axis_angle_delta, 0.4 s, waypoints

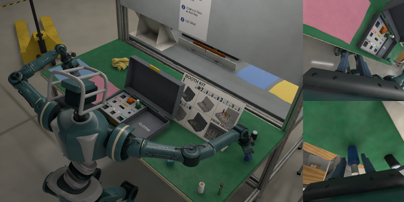R 429 -764 848, 24 -34 -91, 82 57 1, 46. L 392 330 993, 0 -47 -88, 1 -88 47, 30. Base. Camera -728 -761 2094, 68 35 -65, 46 -89 1

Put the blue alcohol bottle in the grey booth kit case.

right position: 0.1 0.0 -0.1; rotation: 0.42 -0.70 0.57 0.1; gripper: 4.2
base: 0.0 0.0 0.0
